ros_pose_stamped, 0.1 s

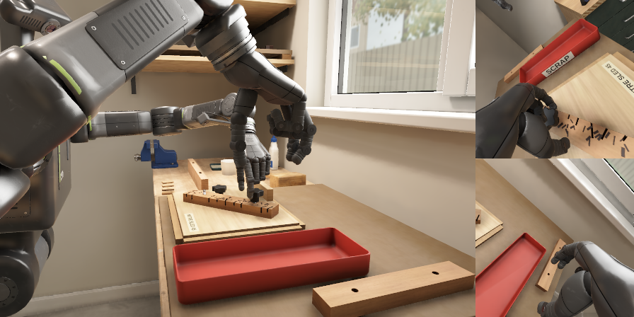R 400 -407 255, 0 0 -100, 100 0 0, 66, tips 15 6 124, 24 88 126, 6 87 125, -10 40 66, -21 39 60. L 492 -99 113, -1 -1 -100, 4 100 -1, 33, tips 15 -14 124, 17 -81 125, 7 -44 74, -10 -41 66, -22 -39 60. Base. Camera 204 -804 332, 35 92 -18, 94 -35 0
right_pose: {position: {x: 0.3997, y: -0.4071, z: 0.2550}, orientation: {x: -0.707, y: -0.707, z: 0.000, w: 0.001}}
right_gripper: {position: 0.0664}
right_thumb: {thumb_x: 0.0151, thumb_y: 0.0059, thumb_z: 0.1244}
right_index: {index_x: 0.0236, index_y: 0.0876, index_z: 0.1256}
right_middle: {middle_x: 0.0060, middle_y: 0.0871, middle_z: 0.1253}
right_ring: {ring_x: -0.0097, ring_y: 0.0402, ring_z: 0.0661}
right_little: {little_x: -0.0214, little_y: 0.0389, little_z: 0.0597}
left_pose: {position: {x: 0.4916, y: -0.0990, z: 0.1131}, orientation: {x: -0.020, y: -1.000, z: 0.003, w: 0.003}}
left_gripper: {position: 0.0334}
left_thumb: {thumb_x: 0.0154, thumb_y: -0.0141, thumb_z: 0.1243}
left_index: {index_x: 0.0173, index_y: -0.0811, index_z: 0.1255}
left_middle: {middle_x: 0.0067, middle_y: -0.0439, middle_z: 0.0737}
left_ring: {ring_x: -0.0099, ring_y: -0.0407, ring_z: 0.0657}
left_little: {little_x: -0.0217, little_y: -0.0388, little_z: 0.0599}
base: {forward: 0.0000, left: 0.0000, turn_left: 0.000}

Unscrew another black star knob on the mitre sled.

right_pose: {position: {x: 0.4008, y: -0.4072, z: 0.2549}, orientation: {x: -0.707, y: -0.707, z: 0.001, w: 0.001}}
right_gripper: {position: 0.0668}
right_thumb: {thumb_x: 0.0153, thumb_y: 0.0057, thumb_z: 0.1244}
right_index: {index_x: 0.0237, index_y: 0.0869, index_z: 0.1256}
right_middle: {middle_x: 0.0060, middle_y: 0.0869, middle_z: 0.1253}
right_ring: {ring_x: -0.0097, ring_y: 0.0402, ring_z: 0.0654}
right_little: {little_x: -0.0211, little_y: 0.0389, little_z: 0.0590}
left_pose: {position: {x: 0.5167, y: -0.0994, z: 0.1120}, orientation: {x: -0.050, y: -0.999, z: -0.002, w: 0.001}}
left_gripper: {position: 0.0346}
left_thumb: {thumb_x: 0.0155, thumb_y: -0.0146, thumb_z: 0.1243}
left_index: {index_x: 0.0155, index_y: -0.0837, index_z: 0.1250}
left_middle: {middle_x: 0.0067, middle_y: -0.0439, middle_z: 0.0738}
left_ring: {ring_x: -0.0099, ring_y: -0.0406, ring_z: 0.0649}
left_little: {little_x: -0.0215, little_y: -0.0388, little_z: 0.0600}
base: {forward: 0.0001, left: 0.0001, turn_left: 0.001}
